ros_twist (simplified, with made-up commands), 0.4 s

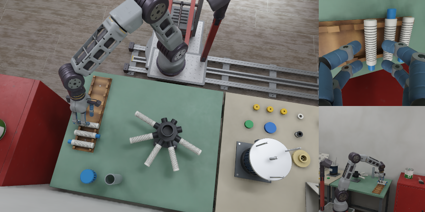R 771 -323 836, 37 1 -93, 93 1 37, 31, tips 19 -23 146, 18 23 146, -18 24 147, -18 -24 146. Base. Camera 963 48 1804, -30 -5 -95, -17 98 0

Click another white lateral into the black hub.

twist: {linear: {x: 0.001, y: 0.003, z: -0.025}, angular: {x: 0.01, y: 0.00, z: -0.03}}
gripper: {position: 0.031}
thumb: {thumb_x: 0.000, thumb_y: 0.000, thumb_z: 0.000}
index: {index_x: 0.000, index_y: 0.000, index_z: 0.000}
middle: {middle_x: 0.000, middle_y: 0.000, middle_z: 0.000}
ring: {ring_x: 0.000, ring_y: 0.000, ring_z: 0.000}
cmd_vel: {linear: {x: 0.000, y: 0.000}, angular: {z: 0.000}}
